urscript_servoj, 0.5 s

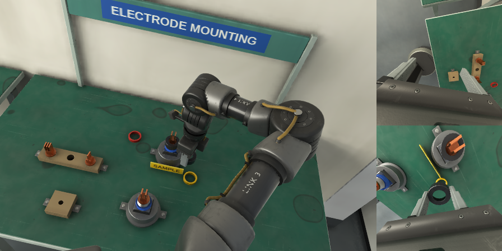R joints 109 57 -119 105 -74 6 -91, 481 -432 134, 1 0 -100, 74 -67 1, 49. L joints 125 29 -116 118 -69 23 -138, 464 208 262, 0 0 -100, 71 -71 0, 110. Torso joints 755. Camera -1 -209 903, 60 -25 -76, -23 -96 14
servoj([1.8952, 0.9923, -2.0802, 1.8407, -1.2966, 0.0980, -1.5905]) # right
rq_move(141) # right
servoj([2.1789, 0.5087, -2.0180, 2.0655, -1.2037, 0.4013, -2.4157]) # left
rq_move(0) # left
set_torso([0.755])

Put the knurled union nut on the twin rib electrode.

servoj([2.0519, 0.8884, -2.1058, 2.2367, -1.2655, 0.1411, -1.2432]) # right
rq_move(164) # right
servoj([2.1758, 0.5107, -2.0192, 2.0690, -1.2017, 0.3953, -2.4143]) # left
set_torso([0.756])
